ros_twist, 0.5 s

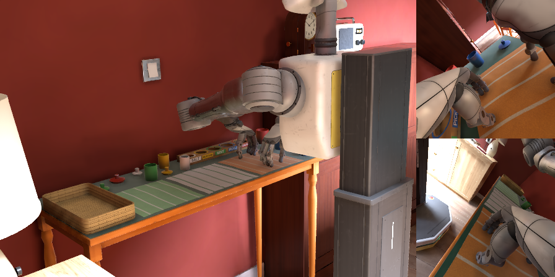R 441 -227 17, 0 2 -100, 1 100 2, 53, tips 13 16 134, 25 86 136, 6 86 135, -11 87 131. L 605 -233 17, 0 -1 -100, 1 100 -1, 54, tips 13 -16 134, 25 -86 135, 6 -86 135, -11 -86 131. Base. Camera -802 1226 596, 73 -64 -24, -67 -74 -4

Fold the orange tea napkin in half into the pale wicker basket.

right_twist: {linear: {x: 0.000, y: -0.001, z: -0.008}, angular: {x: 0.00, y: 0.00, z: 0.00}}
right_gripper: {position: 0.054}
right_thumb: {thumb_x: 0.000, thumb_y: 0.000, thumb_z: 0.000}
right_index: {index_x: 0.000, index_y: 0.000, index_z: 0.000}
right_middle: {middle_x: 0.000, middle_y: 0.000, middle_z: 0.000}
right_ring: {ring_x: 0.000, ring_y: 0.000, ring_z: 0.000}
left_twist: {linear: {x: 0.000, y: 0.001, z: -0.007}, angular: {x: 0.00, y: 0.00, z: 0.00}}
left_gripper: {position: 0.054}
left_thumb: {thumb_x: 0.000, thumb_y: 0.000, thumb_z: 0.000}
left_index: {index_x: 0.000, index_y: 0.000, index_z: 0.000}
left_middle: {middle_x: 0.000, middle_y: 0.000, middle_z: 0.000}
left_ring: {ring_x: 0.000, ring_y: 0.000, ring_z: 0.000}
cmd_vel: {linear: {x: 0.000, y: 0.000}, angular: {z: 0.000}}
